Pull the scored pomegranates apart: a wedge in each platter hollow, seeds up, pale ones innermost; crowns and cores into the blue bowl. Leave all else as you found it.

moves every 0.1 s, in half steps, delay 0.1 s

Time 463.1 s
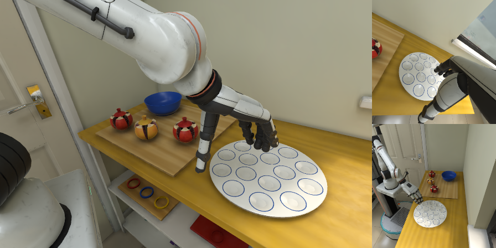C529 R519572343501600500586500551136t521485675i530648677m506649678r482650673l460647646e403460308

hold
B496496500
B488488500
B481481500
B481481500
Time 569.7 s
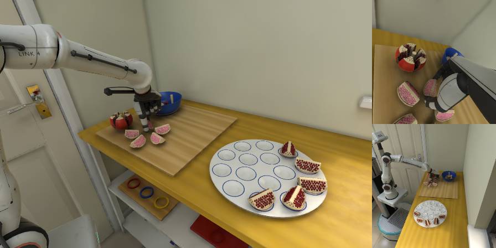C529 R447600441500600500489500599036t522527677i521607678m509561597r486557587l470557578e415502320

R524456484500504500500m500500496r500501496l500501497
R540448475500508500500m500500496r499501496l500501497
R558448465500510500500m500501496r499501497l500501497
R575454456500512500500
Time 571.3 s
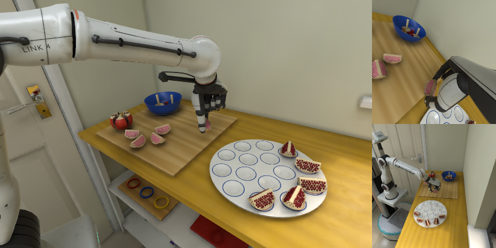C529 R512585405500600500524500597036t521527677i521606678m509564589r486560580l469560572e426502313

R595500447499514497500
R593498446499514497500
R593500446499514497500
R592508448499514497500
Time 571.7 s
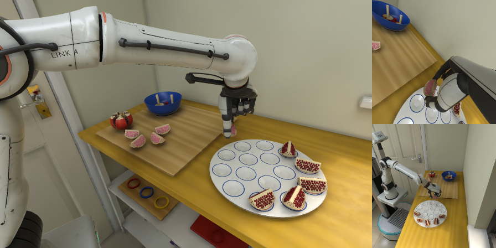C529 R533585393499600500534500594036t521527677i521606678m509564589r486560580l469560572e436505314

R589520448499516497500
R580532452499514497500
R569544459499512497500
R553550469499510497500
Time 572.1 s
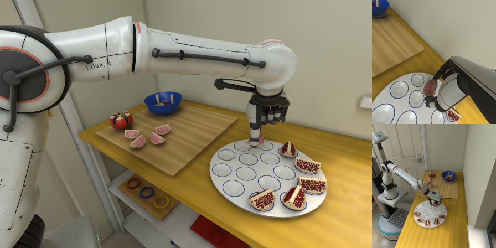C529 R554591381499600500545500590036t521527677i521606678m509564589r486560580l469560572e449512314

R533548480501506498500
R518536490501504498500
R507522497
R500510500t500504500i501495500
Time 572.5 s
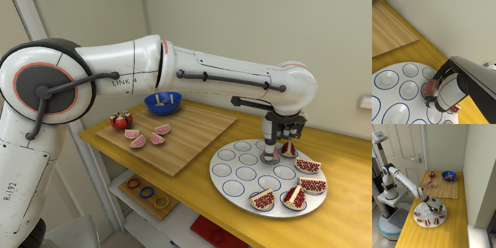C529 R561600377499600500548500588036t521527677i521606678m509564589r486560580l469560572e454515314

R497504501t500501500i500499500
R497502501t500499500i500501500
R498500499t500499500i500502500
Rt500498500i500502500
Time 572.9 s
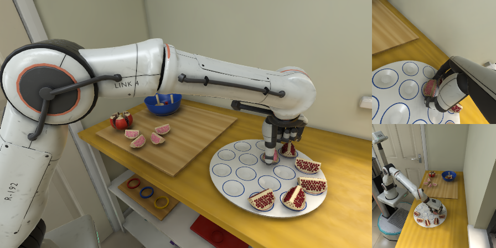C529 R561602378500600500549500587039t521526677i521608678m509564589r486560580l469560572e454515315

Rt500498500i500502500
Rt500493500i500506500m500499505r500499502l501498503
Rt500494500i500505500m500499508r500499505l500498504
Ri500503500m500500508r500499505l501497508
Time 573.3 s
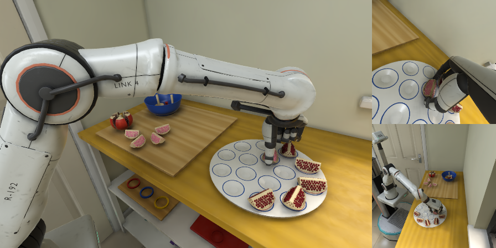C529 R561602377500600500549500587046t521521677i522613678m509563592r486559581l469558574e454515315

R497500501t500499500m500500509r500498509l500499505
Rm500499507l500500504
Rm500499506r500499507l501500502
Rr500500503l501500502
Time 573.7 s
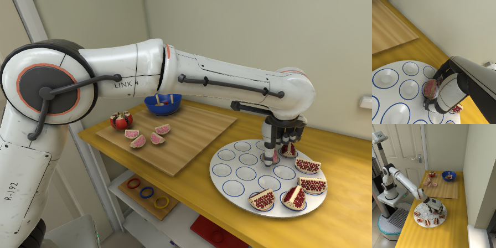C529 R561602378500600500549500587048t521519677i522614678m509562603r486557591l469557581e454515315

Rr500500502l501500502
Rl500500502
R496490500l500499502
R493478500
R479462504l501499501
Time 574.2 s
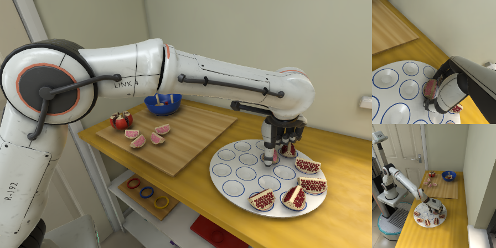C529 R561601378500600500549500587048t521519677i522614678m509562605r486557594l469556584e453514314

R463452508
R440452515
R420458520498498499500
R406472525
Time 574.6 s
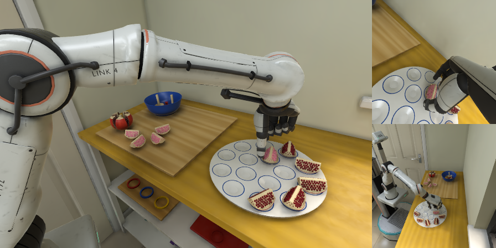C529 R551592380500600500549499587048t521519677i521614678m509562605r486557594l470555585e442508313

R399484526499498502500
R395494528
R392496529501496503500
R393498527
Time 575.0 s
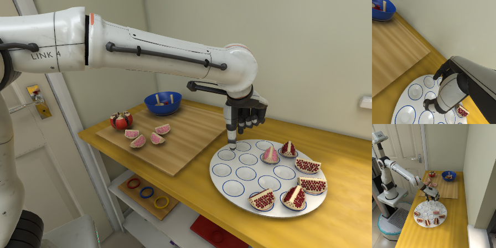C529 R532589386501600500548500588048t521519677i521614678m509562605r486557594l470555585e429503310

R393498527
R393498527499498502500
R393498527
R393498527
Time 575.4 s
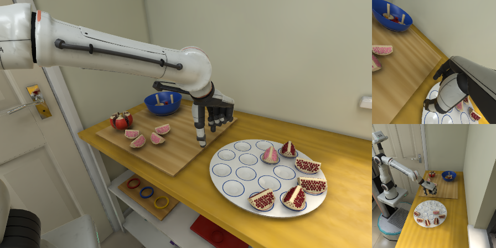C529 R509589392501600500546500589048t521519677i521614678m509562605r486557594l470555585e414499305

R396498526501496503500
R393498527
R394500525
R393500527500498500500
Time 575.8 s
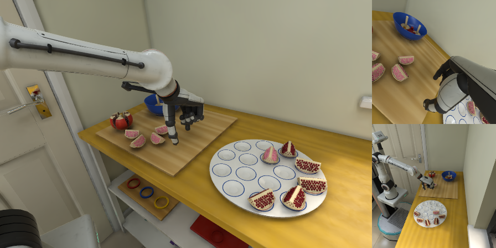C529 R482589399500600500545500589048t521519677i522614678m509562605r486557594l470555585e401499294

R395498528
R397498527501498503500
R396498526
R406498525501498503500
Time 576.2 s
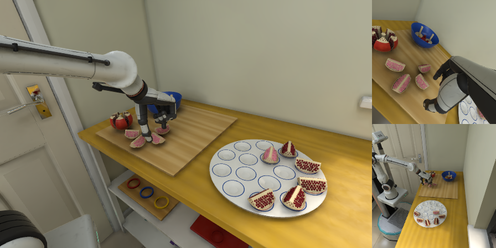C529 R459589405501600500544500590048t521519677i522614678m509562605r486557594l470555585e398500286

R418500521
R441500513501498503500
R462500510
R483500506
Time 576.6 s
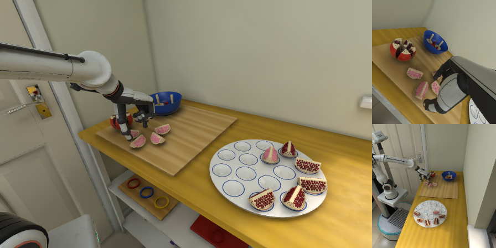C529 R443589410501600500543499590048t521519677i522614678m509562605r486557594l470555585e400500283

R496500500
hold
hold
hold
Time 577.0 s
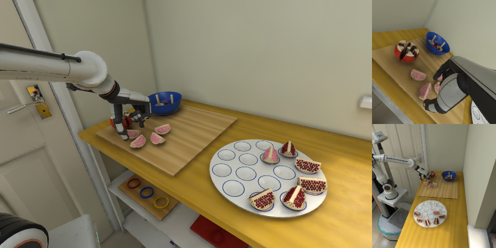C529 R442589410500600500543500590048t521519677i522614678m509562605r486557594l470555585e400500283

hold
hold
R503500499
hold
hold
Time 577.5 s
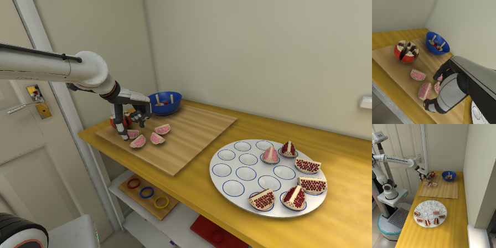C529 R442589410500600500543500591048t521519677i521614678m509562605r486557594l470555585e400500283

hold
R501510498500502500500
R501524498500506500500
R501540498500506500500
R500546500500506500500
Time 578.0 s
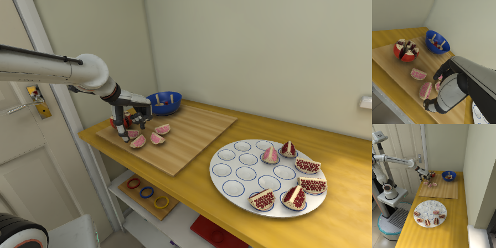C529 R442593410500600500545500589048t521519677i521614678m509562605r486557594l470555585e400500285

R501538498
R501524498t500503500i500497500
R501512498t500509500i500492500
R501506498t500501500i500499500
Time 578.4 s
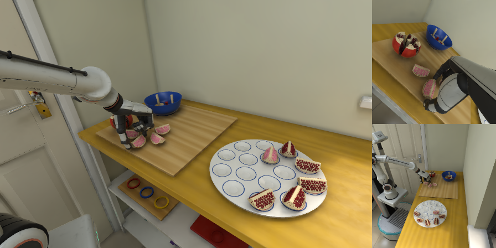C529 R442600410500600500547501588047t521519677i522613678m509562605r486557594l470555585e401499287

Rt500505499i500495499m500500498r500500498l500500498
Rt501508499i501492499m500500495r500500496l501500496
Rr500500496
Rm500500495r500500496l501501496
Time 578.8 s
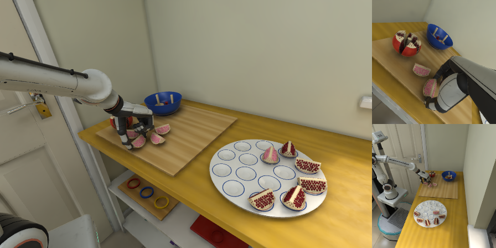C529 R442601410500600500547500588038t521525676i522607678m509562603r486557592l470555583e401499287

Rt500508499i500493499m500500496r500500496l501501496
R501488498m500500496r500500496
R508476495500502500500i500493499m500500496r499501496l500501497
R522462487500506500500m500500496r499501496l500501497
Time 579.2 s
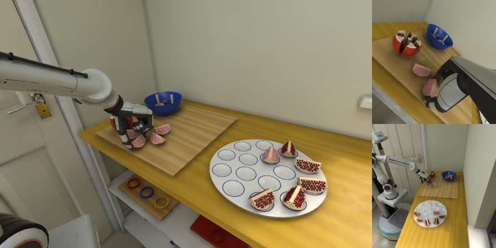C529 R442599410500600500547500588036t522527676i521606678m509562596r487556586l471556577e401499286

R538456479500510500500m500500496r500501496l500501497
R561458469500514500500m500501496r500501497l500501497
R579464461500518500500
R589480453498520499500m500502498r499502498l500501498
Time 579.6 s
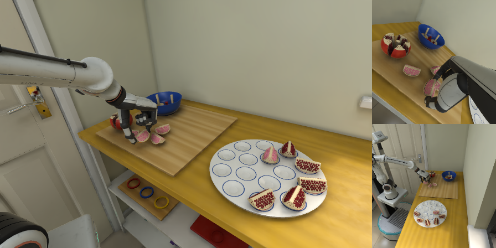C529 R450592406500600500553500585036t521527676i521606678m509562591r486558582l470558574e399500283

R595492450498520499500
R601498448499520497500
R601500448499522497500m500500499r500502499
R598500449498522499500
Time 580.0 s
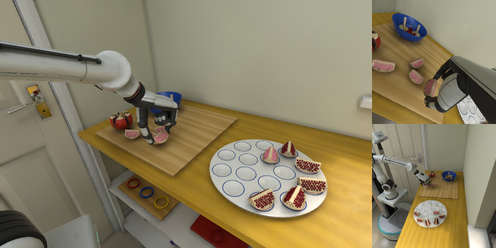C529 R471589396499600501565500576037t521527676i521606678m509564589r486559580l469559572e395500285

R598500449498522499500
R598500449498522496500
R599502447498522496500
R601500448499520497500
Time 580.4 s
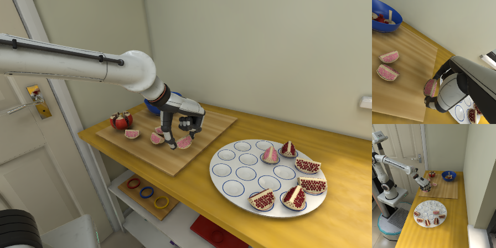C529 R492589385499600501576501564037t521527676i521606678m509564589r486561579l469559572e397499291

R599500447499520497500
R599500447498522496500
R599502447498522496500
R595504450498520496500
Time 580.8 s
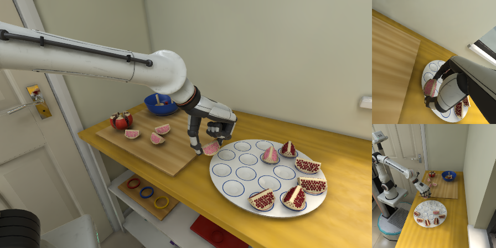C529 R516589372499600501587501550037t521527676i521606678m509564589r486561579l469559572e407498300

R590510454499520497500
R575526461499518497500
R554540472498512496500
R532544482498508496500
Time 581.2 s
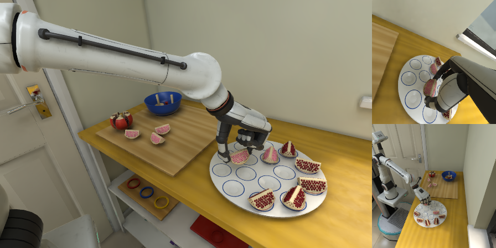C529 R534593363499600501592501538037t521527676i521606678m509564589r486561579l469559572e417499304

R515544490
R504532498
R500516500t500505500i501494500
R498508499t500502500i500498500
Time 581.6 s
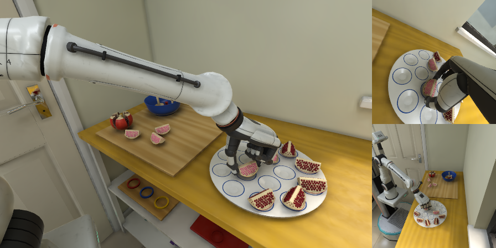C529 R537601362500600500593500536037t521527676i521606678m509564589r486561579l469559572e420500305

R498506499t500499500i500501500
Rt500499500i500502500
Rt500498500i500502500
Rt500498500i500502500
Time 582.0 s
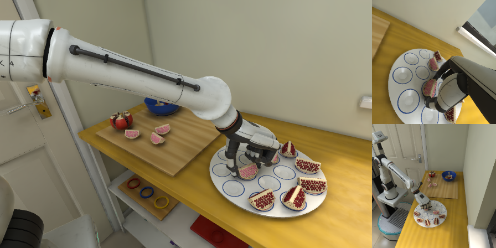C529 R537602362500600500593500536040t521525677i521608678m509564589r486561579l469559572e420500306

Rt500494500i500505500m500499503r500499502l500499502
Rm500499508r500496504
Rm500499508r500498508l500499506
Rm500500509r500499506l501499504
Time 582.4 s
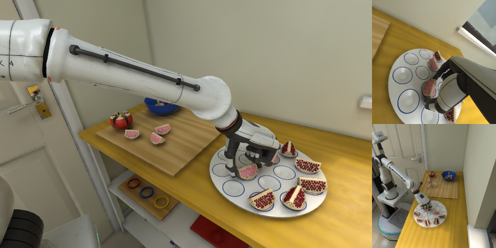C529 R537602362500600500593500536047t521520677i521613678m509563594r486558583l469558574e420500305

R498498499m500500508r500500504l501498507
Rm500499507r500500503l500500504
Rr500500503l500501504
Rr500500503l501500502
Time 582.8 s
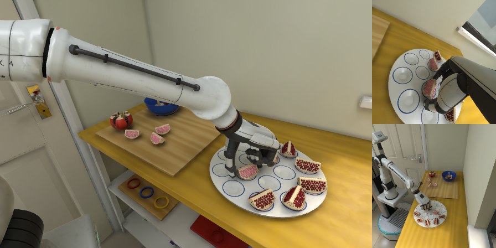C529 R537602362500600500593500536047t521519677i521614678m509562604r486558589l469557581e420500305

Rr500500503
R498492499r500500503l500499501
R498482499l500499502
R495468501
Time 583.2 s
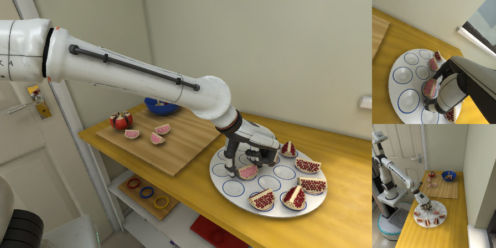C529 R537601362500600500593500536047t521519677i521614678m509562605r486557593l469556583e420500305

R488456509
R475452522
R459454538500498500500
R446466552
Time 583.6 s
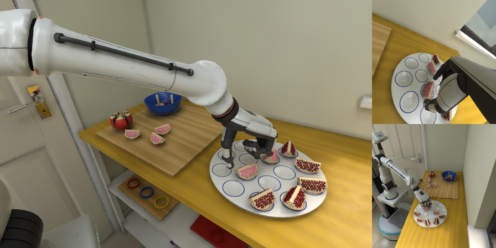C529 R533592365501600500593500536047t521519677i521614678m509562605r486558593l469556585e414499303

R435484561499498502500
R426494570501496503500
R422498572
R425498571500498500500
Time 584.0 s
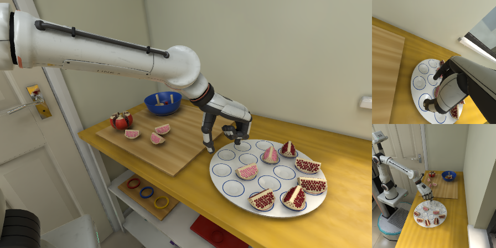C529 R518589380500600500593500538047t521519677i521614678m509562605r486558593l469556585e409499302

R425500571500496500500
R425500571
R426500570
R425500571501496503500
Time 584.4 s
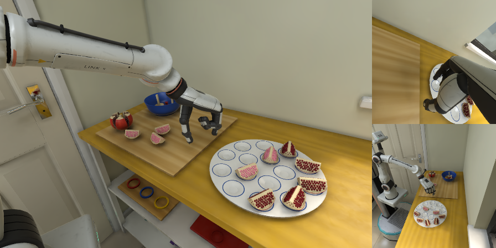C529 R504589394501600499592499539047t521519677i521614678m509562605r486558593l469556585e408499302

R425500571
R426500570501496503500
R427500571
R427498571502496501500
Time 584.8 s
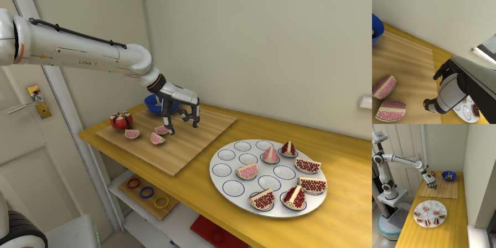C529 R488589410501600499591500541047t521519677i521614678m509562605r486558593l469556585e409499305

R426498570
R429498565
R441500556501496503500
R455500543
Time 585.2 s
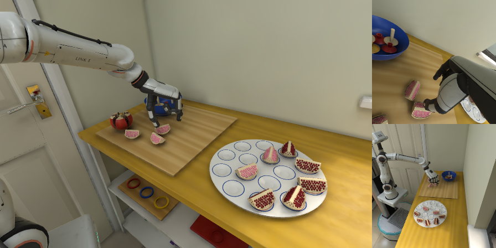C529 R470589427501600499590499543047t521519677i521614678m509562605r486558593l469556585e410500314

R473500526
R484500511
R493498503
hold
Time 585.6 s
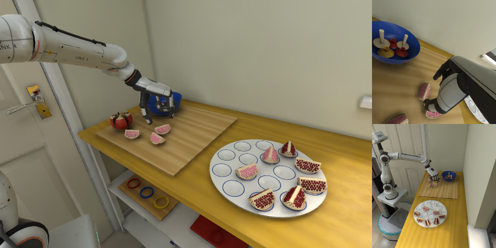C529 R464589432500600499590500544047t521519677i521614678m509562605r486558593l469556585e410500317

hold
hold
hold
R502498497
hold
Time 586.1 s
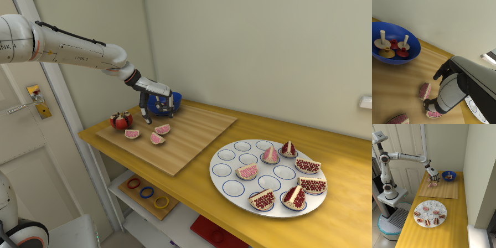C529 R464589432500600499590500544047t521519677i521614678m509562605r486558593l469556585e410500316

hold
R501498498
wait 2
R499508497
R499522497
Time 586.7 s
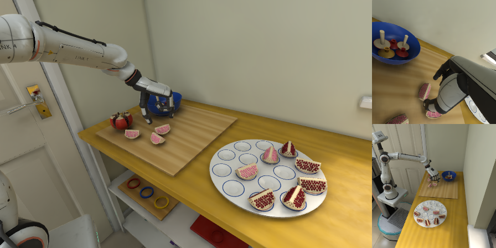C529 R465589432500600500590500544047t521519677i521614678m509562605r486558593l469556585e410500317

R499540497
R499546497
R498538496
R499522497t500503500i500497500
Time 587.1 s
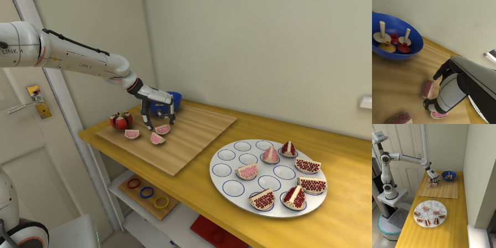C529 R464599432500600499590501544047t521519677i521614678m509562605r486558593l469556585e411501319

R499512497t500509500i500492500
R501506498t500502500i500499500
Rt500505500i500495500m500500498r500500498l501500498
Rt501508499i501492499m500500495r500500496l501501496
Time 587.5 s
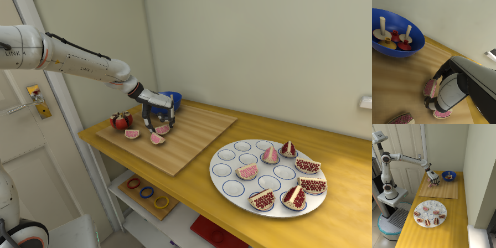C529 R464601432500600499590500544040t521524677i521609678m509562605r486558593l470556584e411501320

Ri501492499r500500496
Rt500508499i500492499m500500495r500500496l501501496
R499496497m500500496r500500496l501501497
R499488497i501493499m500500496r500500496l501501497
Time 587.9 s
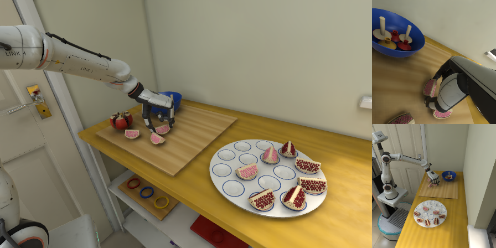C529 R464601432500600499590500544036t521526676i521606678m509562598r486557588l470557579e411501319

R502476497m500500496r499501496l500501497
R508462491m500500496r499501496l500500497
R518454481500502500500m500500496r500501496l500501497
R534456467502506501500m500501496r500501496l500501497
